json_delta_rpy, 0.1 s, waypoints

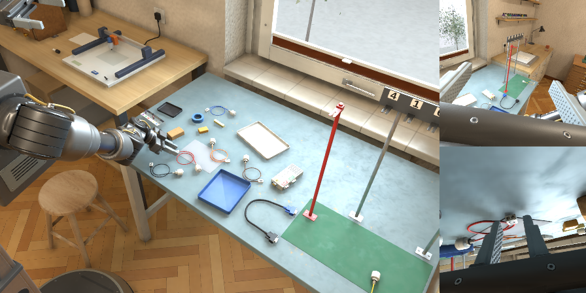R 642 -205 21, 42 -60 -68, 82 58 0, 30. L 371 -40 698, 25 -97 -7, -97 -24 -9, 110. Camera -309 -861 1105, 66 31 -68, 42 -91 0

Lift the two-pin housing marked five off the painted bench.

{"right": {"position": {"x": 0.1, "y": -0.1, "z": -1.5}, "rotation": {"roll": -0.2, "pitch": -0.5, "yaw": -0.4}}, "left": {"position": {"x": -0.3, "y": 0.0, "z": 0.1}}}
